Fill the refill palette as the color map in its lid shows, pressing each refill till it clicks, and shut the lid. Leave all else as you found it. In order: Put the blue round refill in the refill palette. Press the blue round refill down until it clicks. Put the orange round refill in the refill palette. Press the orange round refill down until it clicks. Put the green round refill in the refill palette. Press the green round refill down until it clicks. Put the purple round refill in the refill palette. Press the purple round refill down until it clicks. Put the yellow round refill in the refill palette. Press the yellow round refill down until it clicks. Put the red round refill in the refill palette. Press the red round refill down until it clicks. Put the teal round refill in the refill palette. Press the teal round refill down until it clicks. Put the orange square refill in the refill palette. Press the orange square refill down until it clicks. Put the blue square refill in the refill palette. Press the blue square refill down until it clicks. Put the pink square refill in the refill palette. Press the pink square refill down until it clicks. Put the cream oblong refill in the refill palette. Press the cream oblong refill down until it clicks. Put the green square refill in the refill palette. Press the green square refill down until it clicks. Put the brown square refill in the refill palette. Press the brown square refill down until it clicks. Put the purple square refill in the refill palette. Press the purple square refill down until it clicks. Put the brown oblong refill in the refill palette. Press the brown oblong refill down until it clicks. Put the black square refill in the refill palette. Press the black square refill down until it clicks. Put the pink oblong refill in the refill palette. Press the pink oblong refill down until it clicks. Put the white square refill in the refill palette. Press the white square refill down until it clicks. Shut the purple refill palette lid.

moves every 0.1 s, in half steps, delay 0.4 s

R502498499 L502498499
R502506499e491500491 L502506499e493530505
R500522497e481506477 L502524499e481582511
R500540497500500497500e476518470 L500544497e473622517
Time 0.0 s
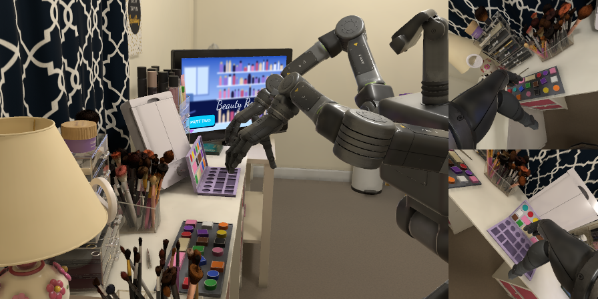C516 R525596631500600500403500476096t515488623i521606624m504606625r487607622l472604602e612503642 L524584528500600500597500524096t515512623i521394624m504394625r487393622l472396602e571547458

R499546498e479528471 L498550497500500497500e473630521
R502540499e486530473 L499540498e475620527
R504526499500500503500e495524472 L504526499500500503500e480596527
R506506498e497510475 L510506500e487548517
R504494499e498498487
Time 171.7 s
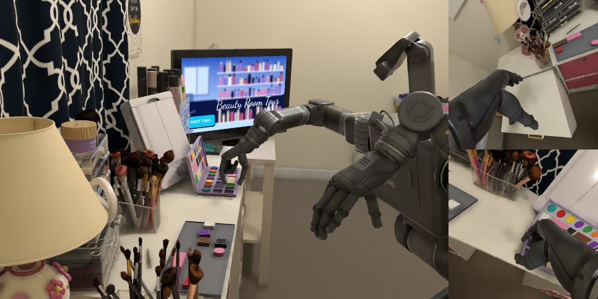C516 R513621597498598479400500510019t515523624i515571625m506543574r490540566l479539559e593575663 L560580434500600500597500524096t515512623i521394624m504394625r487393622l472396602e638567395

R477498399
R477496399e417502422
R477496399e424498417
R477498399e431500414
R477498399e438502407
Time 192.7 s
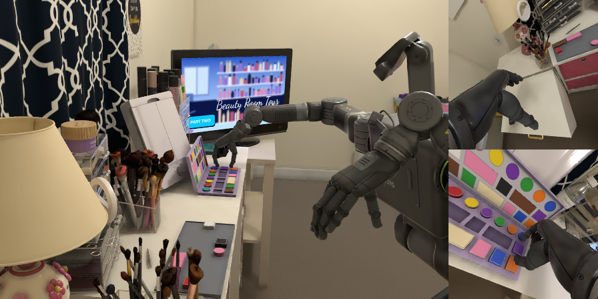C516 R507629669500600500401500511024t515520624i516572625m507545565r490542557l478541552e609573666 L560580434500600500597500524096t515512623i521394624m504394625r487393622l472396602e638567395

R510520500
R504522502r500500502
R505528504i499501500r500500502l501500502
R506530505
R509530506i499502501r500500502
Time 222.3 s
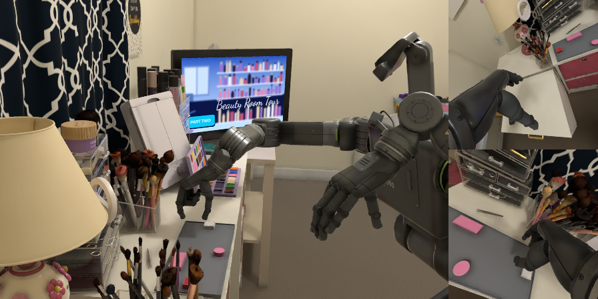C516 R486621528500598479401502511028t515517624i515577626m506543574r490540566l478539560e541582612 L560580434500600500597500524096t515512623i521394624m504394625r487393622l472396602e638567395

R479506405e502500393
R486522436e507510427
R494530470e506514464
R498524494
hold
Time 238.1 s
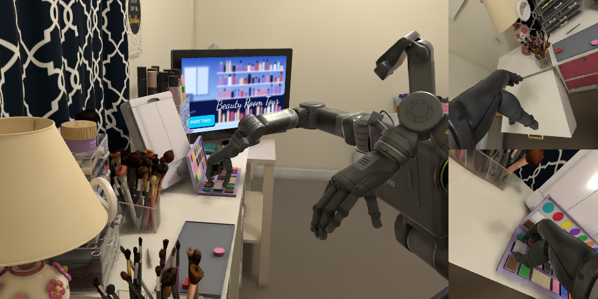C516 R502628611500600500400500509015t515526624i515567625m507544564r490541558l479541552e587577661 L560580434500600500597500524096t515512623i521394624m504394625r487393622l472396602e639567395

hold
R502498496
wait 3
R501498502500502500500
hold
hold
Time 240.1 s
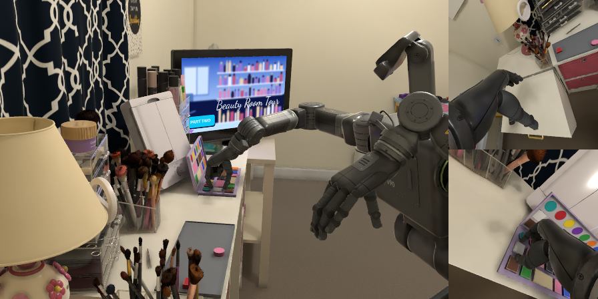C516 R502629611500600500401500510021t515522624i515570626m507544564r491541558l479541552e587577660 L560580434500600500597500524096t515512623i521394624m504394625r487393622l472396602e639567395

Rr500500504l500500503
Rm500500502
hold
hold
R503488500
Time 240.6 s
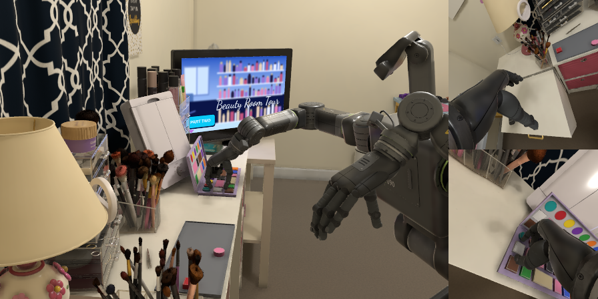C516 R502629611500600500401500510021t515522624i515571625m506544571r491540563l478539557e587577660 L560580434500600500597500524096t515512623i521394624m504394625r487393622l472396602e639567395

R504478499499500498500
R518482497499500488500m500500501r499500501l500500501
R532494497498498480500
R532504497498498484500
R520512500
R511522502
R505526504
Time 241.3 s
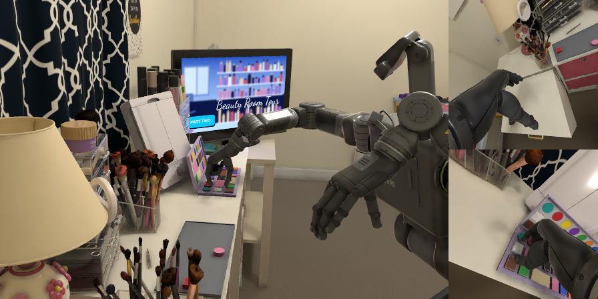C516 R504627611503600500401504510022t515522624i515572626m506544573r490541565l479539559e587576660 L560580434500600500597500524096t515512623i521394624m504394625r487393622l472396602e639567395

R506530505
R507532507
hold
Ri499503501
R508530504
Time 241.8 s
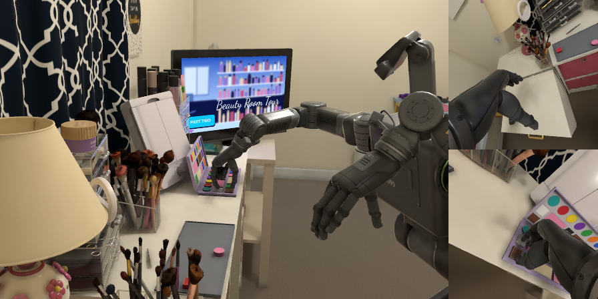C516 R508629611509600499401509509021t515521624i515571625m506544574r490541566l478539559e588576661 L560580434500600500597500524096t515512623i521394624m504394625r487393622l472396602e639567395

Ri498504502
R508526504
R508510501i499506502
R504490502
R495460511
R483430522
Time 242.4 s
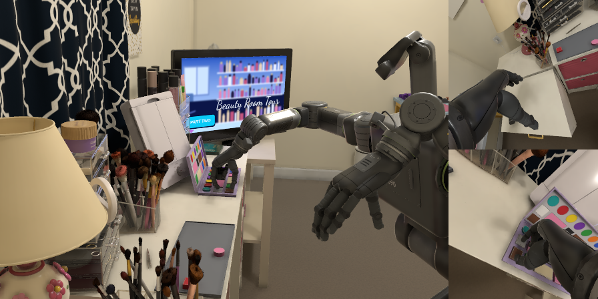C516 R508629611506600498401507509020t515521624i515569625m506544574r490541566l478539559e589576661 L561580433500600500597500524096t515512623i521394624m504394625r487393622l472396602e639567395

R475414540500500503500i500498499
R465414554500500507500i500497499
R459416563501500509500
R456420566502500506500i500499500
R453426568501500509500
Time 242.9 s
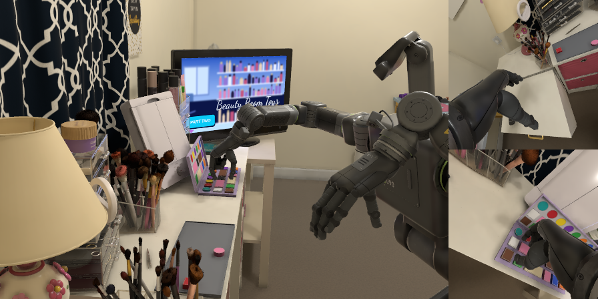C516 R506620614510599499401510509023t515521624i515575626m506544574r490541566l478539559e588576661 L560580434500600500597500524096t515512623i521394624m504394625r487393622l472396602e638567395

R449442566501500509500e474490491
R440464565502500506500e471490486
R439486559501500504500e466496483
R457520540
R479542522
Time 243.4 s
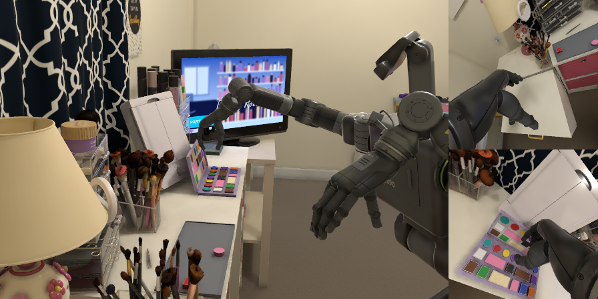C516 R493599631503600499400503509022t515521624i515572625m506544574r490541566l478539559e586574660 L560580434500600500597500524096t515512623i521394624m504394625r487393622l472396602e639567395

R493548507
R501542502
R503524498501500502500
hold
hold
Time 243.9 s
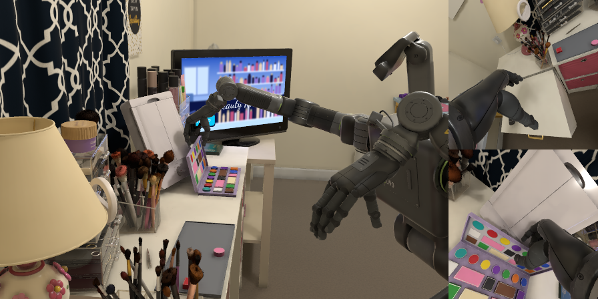C516 R482602642501600499400501509022t515521624i515572626m506544574r490541566l478539559e579574657 L560580434500600500597500524096t515512623i521394624m504394625r487393622l472396602e638567395

hold
R514494500
R528492497
R535488497
R538488495
R545488495
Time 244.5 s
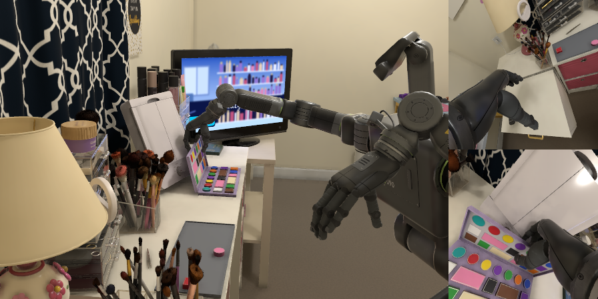C516 R482607642500600500400500509022t515521624i515572626m506544574r490541566l478539559e581575658 L560580434500600500597500524096t515512623i521394624m504394625r487393622l472396602e638567395

R554492493
R557496494i500499500
R557500494
R554506493
R554512493
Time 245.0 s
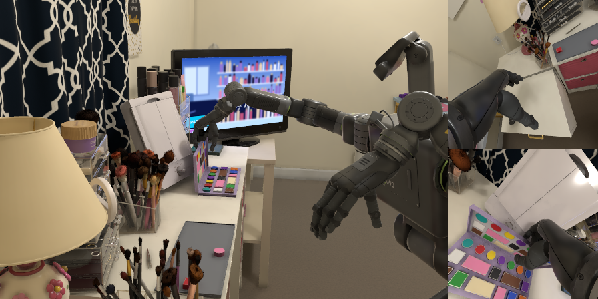C516 R489605642500600500400500509022t515521624i515573626m506544574r490541566l478539559e588574661 L560580434500600500597500524096t515512623i521394624m504394625r487393622l472396602e638567395

R553520494
R550524494
R547528494
R544532496
R539538497e538498502
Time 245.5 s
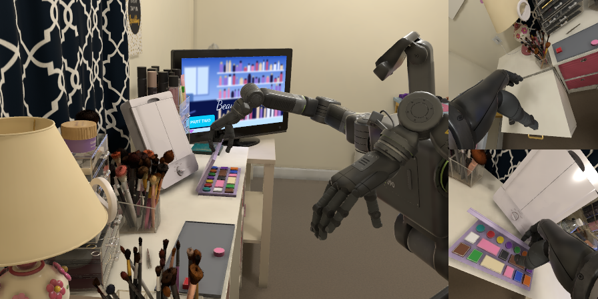C516 R503605640500600500400500509022t515521624i515572626m506544574r490541566l478539559e602572665 L560580434500600500597500524096t515512623i521394624m504394625r487393622l472396602e638567395

R535542494e536502502
R531544495
R525546497
R518538497
R512528499
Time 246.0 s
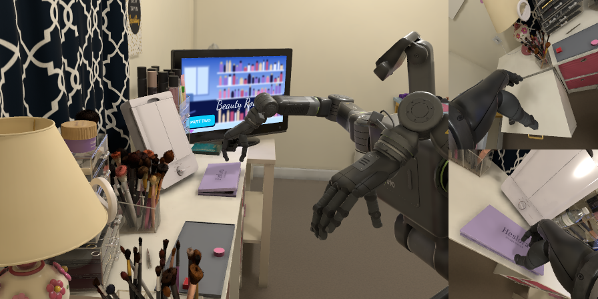C516 R517615639500600500400500509022t515521624i515572626m506544574r490541566l478539559e614571666 L560580434500600500597500524096t515512623i521394624m504394625r487393622l472396602e638567395

R507520500
R504514499
R502508499
R502504499
hold
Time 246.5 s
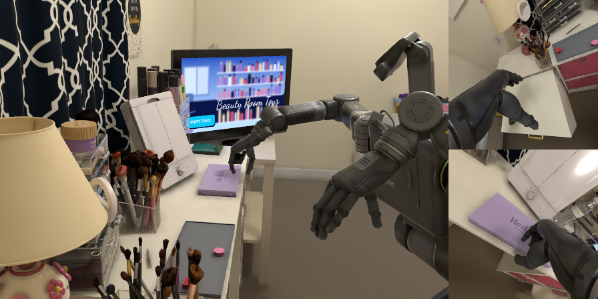C516 R523626639500600500400500509022t515521624i515572626m506544574r490541566l478539559e620570666 L560580434500600500597500524096t515512623i521394624m504394625r487393622l472396602e638567395

hold
hold
R504480499
R507458500t500498500i500502500
R512436499t500492500i500508500
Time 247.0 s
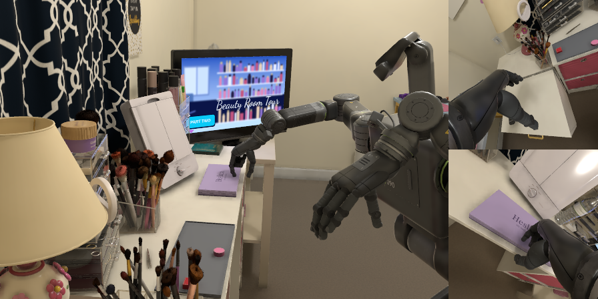C516 R523628638500600500400500509022t515521624i515572626m506544574r490541566l478539559e620570666 L560580434500600500597500524096t515512623i521394624m504394625r487393622l472396602e638567395

R518424497t500487500i500513500e517504500
R528416495t500483500i500516500e522506499
R537418496t500482500i500517500e523504498
R541424495t500482499i500517499
R541432495t500485498i500514498
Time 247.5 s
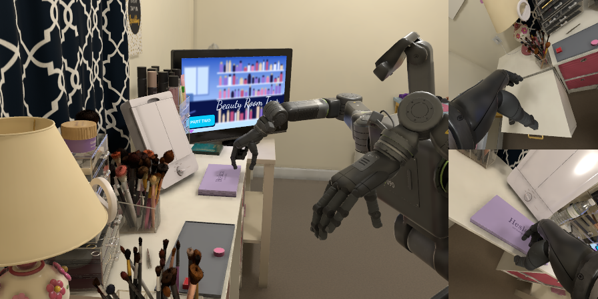C516 R525619638500600500400500510029t515517625i515578626m506544574r490541566l478539559e622569666 L560580434500600500597500524096t515512623i521394624m504394625r487393622l472396602e638567395

R534448496
R522464497t501496499
R510482497
hold
R500498500
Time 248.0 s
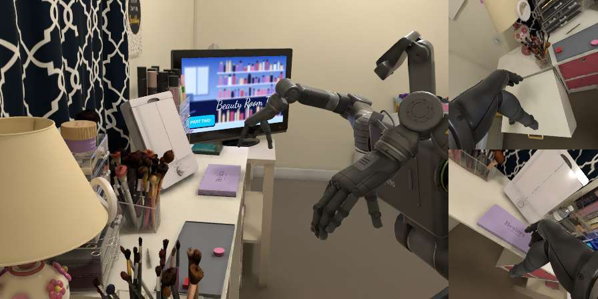C516 R535599637500600500400500509069t514490623i515604624m506544574r490541566l478539559e629570666 L560580434500600500597500524096t515512623i521394624m504394625r487393622l472396602e639567395

hold
hold
hold
hold
hold
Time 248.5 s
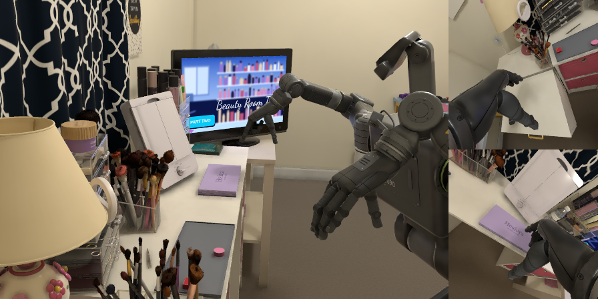C516 R537596637500600500400500509071t515488623i515604624m506544574r490541566l478539559e630570666 L560580434500600500597500524096t515512623i521394624m504394625r487393622l472396602e639567395

hold
hold
hold
hold
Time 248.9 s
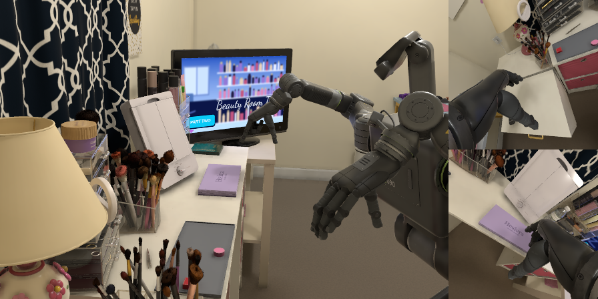C516 R537596637500600500400500509071t515488623i515604624m506544574r490541566l478539559e630570666 L560580434500600500597500524096t515512623i521394624m504394625r487393622l472396602e639567395

hold
hold
hold
hold
hold
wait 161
done
